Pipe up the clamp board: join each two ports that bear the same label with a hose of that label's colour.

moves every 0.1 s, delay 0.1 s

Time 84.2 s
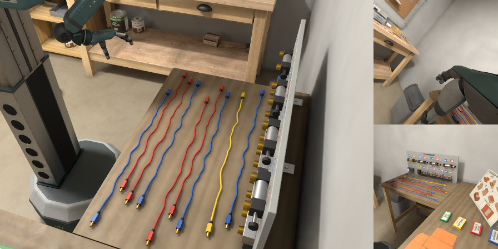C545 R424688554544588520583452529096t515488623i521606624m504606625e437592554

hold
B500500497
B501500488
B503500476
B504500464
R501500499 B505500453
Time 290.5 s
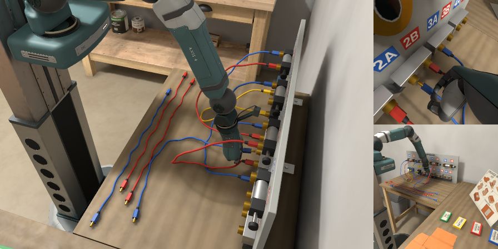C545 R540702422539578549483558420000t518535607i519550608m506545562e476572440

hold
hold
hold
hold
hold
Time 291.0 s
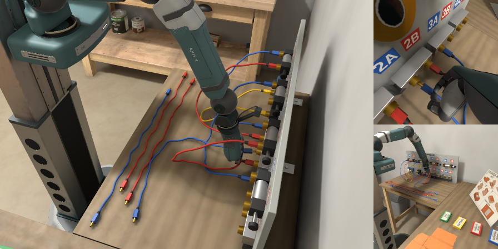C545 R540702422539578548482558421000t518535607i519550608m506545562e476573440

R501499502
R497499504
R498499504
hold
hold
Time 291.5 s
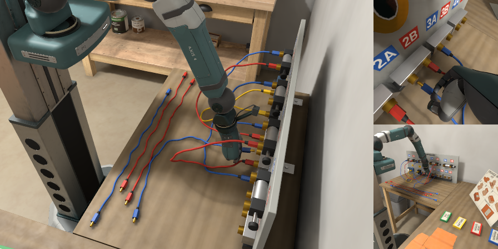C545 R539702422539578549483558420000t518535607i519550608m506545562e476571440

hold
hold
hold
hold
R503501501
R504501500
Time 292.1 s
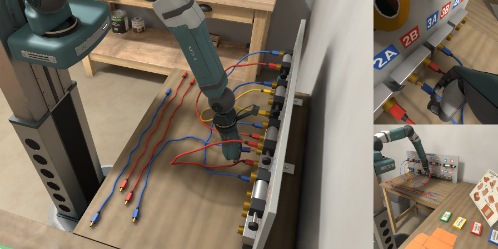C545 R539702423539578549483558420000t518535607i519550608m506545562e476571441

R505501499
R506500499
R507500500
R509500500
R508500500
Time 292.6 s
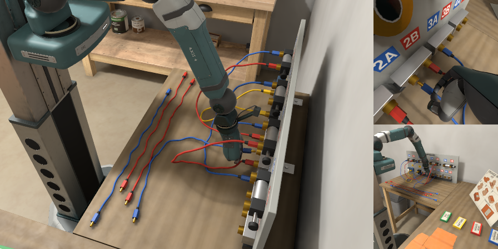C545 R540702422539578549483558420000t518535607i519550608m506545562e476572440

hold
hold
R501500502
R497499504
R498500504
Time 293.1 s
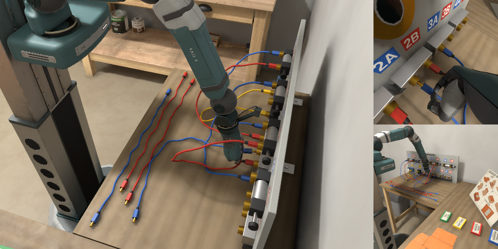C545 R540702422539578548483558420000t518535607i519550608m506545562e476572440

R500500504
hold
hold
hold
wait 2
R503501501
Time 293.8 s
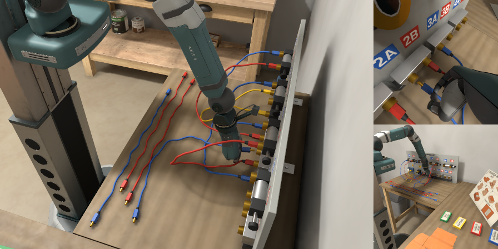C545 R539702423539578549484558420000t518535607i519550608m506545562e476571441

R504501500
R504500499
R506500499
R508500500
R509500499
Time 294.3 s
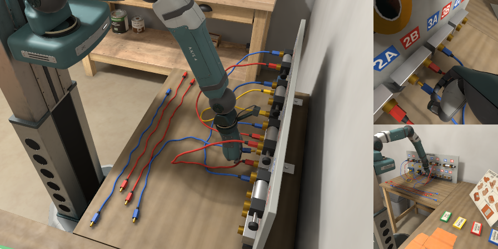C545 R539702422539578549483558420000t518535607i519550608m506545562e476572440

hold
hold
hold
R501500502
R497499504
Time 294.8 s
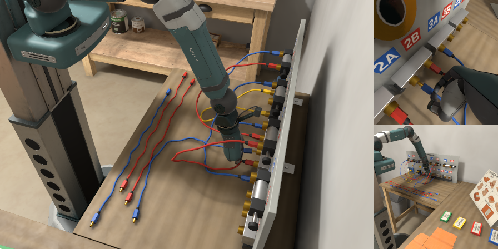C545 R540702422539578548483558420000t518535607i519550608m506545562e476573440

R498500505
hold
hold
hold
hold
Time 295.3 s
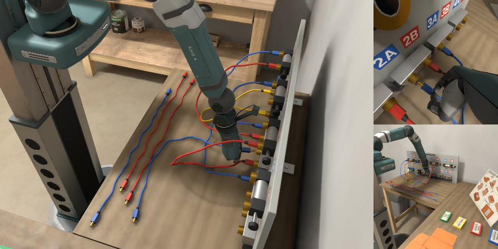C545 R539702423539578549484558420000t518535607i519550608m506545562e476571441

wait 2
R502500501
R503500500
R504500500
R506500500
R508500499
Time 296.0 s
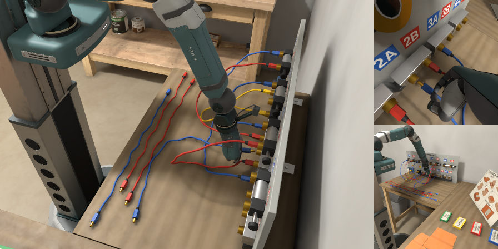C545 R539702422539578549483558420000t518535607i519550608m506545562e476572440

R509500499
hold
hold
hold
R501500502
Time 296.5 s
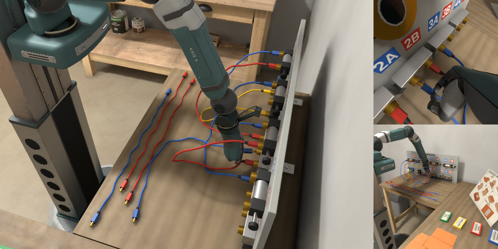C545 R540702422539578549483558421000t518535607i519550608m506545562e476573440

R496499504
R498500504
hold
R501500503
R501500503
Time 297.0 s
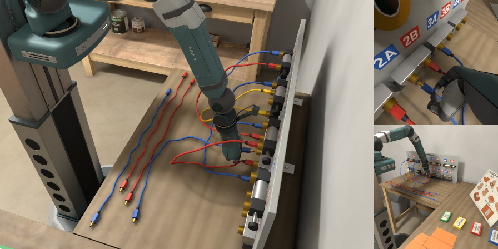C545 R539702423539578549484558420000t518535607i519550608m506545562e476571440

hold
hold
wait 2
R502500503501503500500
R503500504502507500500
R503500506503511501500
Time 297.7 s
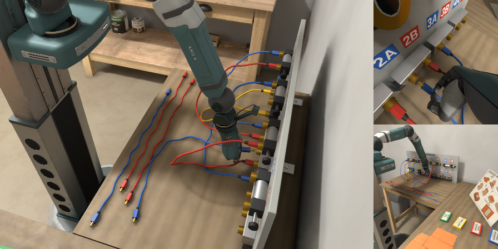C545 R539702423540578548482558421000t518535607i519550608m506545562e476571441

R502501507504513501500
R501501507503512501500
R501500506503509500500t503524484i506477480
R501499504501505500500t503520487i505480484m500500499
Rt502516490i504483487m500501498
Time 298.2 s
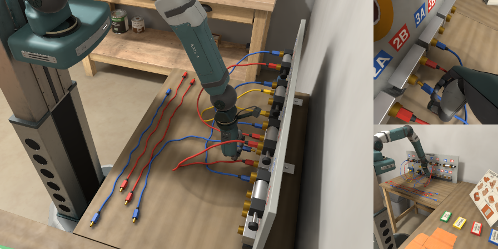C545 R540702425549576544467562429000t518535607i519550609m506545562e477571443

Rt501513493i503486490m500500499
hold
Rm500499501
hold
hold
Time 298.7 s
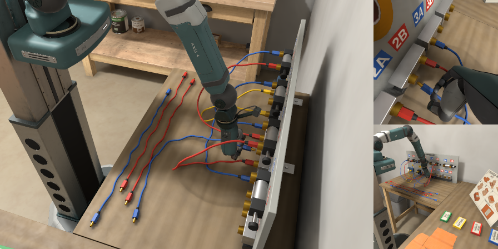C545 R540702426549575543466563430000t518534607i519551609m506545562e477571443

R499499499
R499499498
R500499498
R502500499
R503500499
R503500499
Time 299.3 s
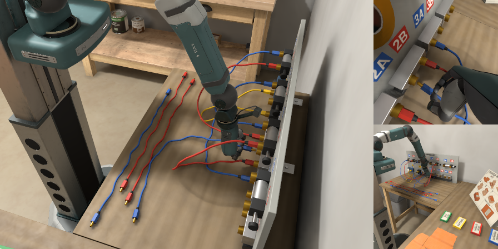C545 R541702425549575543466563430000t518534607i519551609m506545562e477571443

R503500499
R503499499
R502499498
R501498498500501500500
R501498497t502515492i504485489m500500501
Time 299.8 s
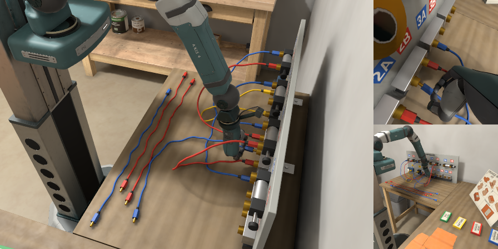C545 R542702424549576543465563430000t517534607i519551609m506545562e477572443

R502498497t502517490i504483487
R502498497t503520488i505481484
Rt503522486i505479482
Rt504524484i506478480
Rt504526482i506476478
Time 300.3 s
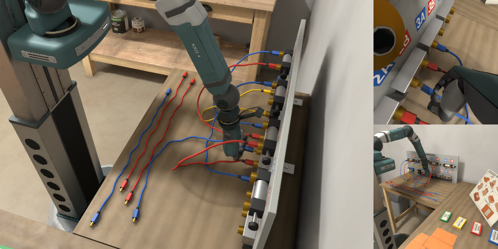C545 R542701424549576543465563430000t517534607i519550609m506545562e477571442

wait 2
R504497495500505497500
R507496493500511495500
R510495492501513493500
R511496494501512494500
R513495494500508495500
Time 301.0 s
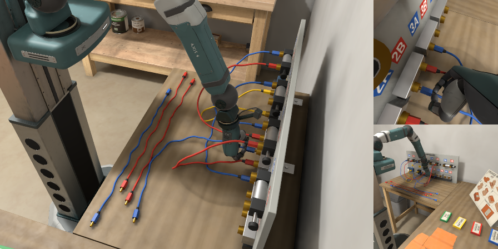C545 R543700422558572537460565435000t515535607i519551609m506545562e477571442

R515495495500503497500
R515495495
hold
hold
R508497497
